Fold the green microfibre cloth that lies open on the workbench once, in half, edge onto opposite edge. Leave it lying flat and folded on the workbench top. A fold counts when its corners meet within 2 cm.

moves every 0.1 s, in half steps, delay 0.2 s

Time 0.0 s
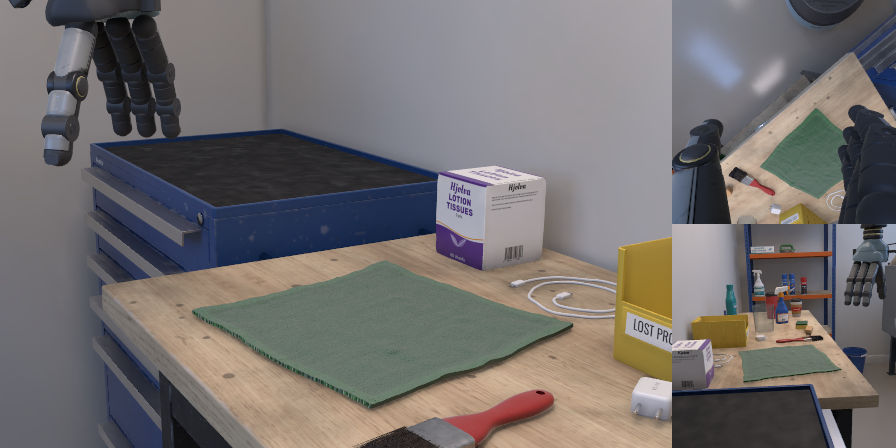C514 R442533481500600500525500597152t500408676i530590678m500590678r470590678e367393534

hold
R514504495500496500500t500503500i500497500m500497500r500497500
R537512485500490500500t500507500i500493500m500493500r500493500
R563522474500482500500t500510500i500490500m500490500r500490500
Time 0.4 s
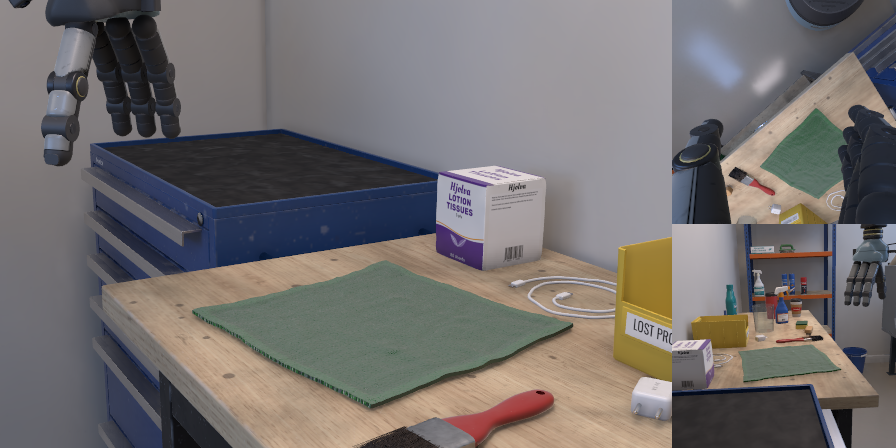C514 R444533481500600500523500597152t500409676i530588678m500588678r470588678e368394533

R579528466500476500500t500511500i500489500m500489500r500489500
R587530463500474500500t500509499i500490499m500490499r500490499
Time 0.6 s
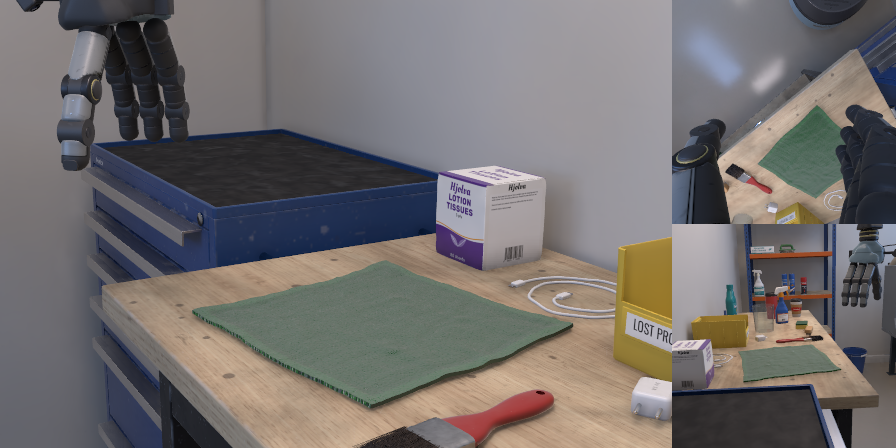C514 R451536477500600501516500599142t500416677i530581679m500581679r470581679e371398530

R589530462499476498500t500508499i500490499m500490499r500490499
R589532462499476498500t500506500i500489500m500489500r500489500
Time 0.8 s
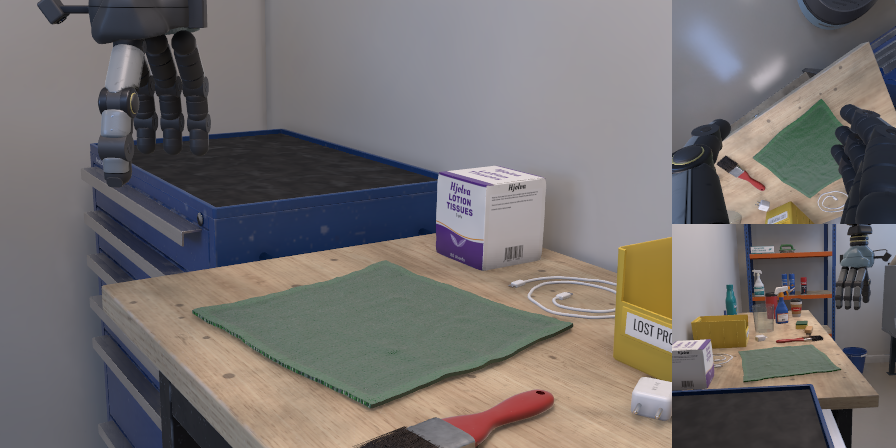C514 R458538474499600501509499600132t500420677i530576679m500576679r470576679e377405526

R590534464499476498500t500506500i500489500m500489500r500489500
R588536465499476498500t500507500i500489500m500489500r500489500
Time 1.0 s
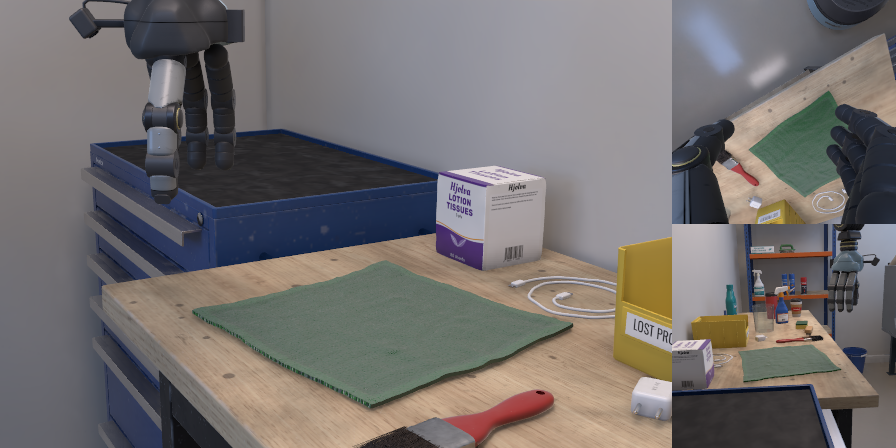C514 R470542469499600501498499600120t500425676i530568678m500568678r470568678e383414522

R585540464498478497500t500508500i500489500m500489500r500489500
R584546465499480496500t500509499i500488500m500488500r500488500
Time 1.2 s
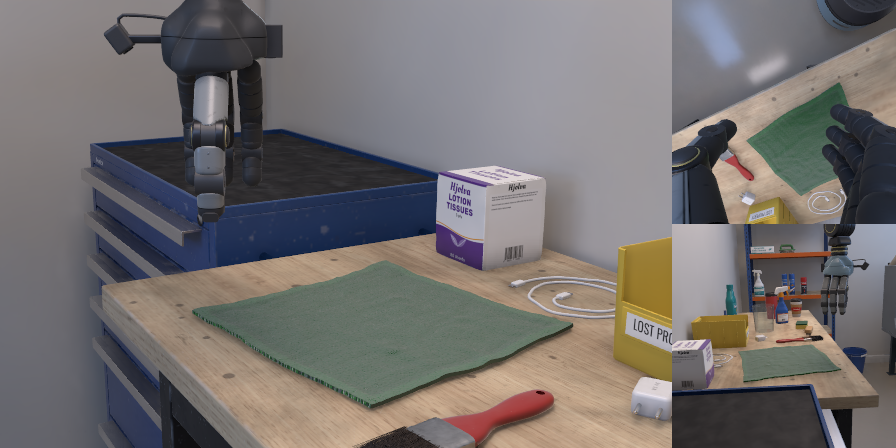C514 R479546465499600501489499599110t500429676i530562678m500562678r470562678e389423518

R581552468500484493500t500509499i500488500m500488500r500488500
R576560469500488493500t500509500i500488500m500488500r500488500
